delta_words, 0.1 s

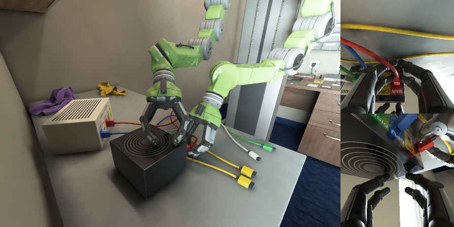R -16 209 314, 2 70 -72, 100 0 2, 33, tips 18 -23 146, 18 26 145, -18 25 146, -18 -25 146. L 53 291 372, -44 79 -43, 69 -2 -73, 0, tips 19 8 146, 18 -8 147, -18 -12 143, -18 11 142. Base. Camera 325, -1 41 91, 100 2 0

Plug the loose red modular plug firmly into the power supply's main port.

R down 15 away 2 tipaway 1 open 1t501498501i500499501m500500500r500501500 L left 2 down 2 near 2 tipaway 0 open 1i500500500m500517492r500484493 B500500500
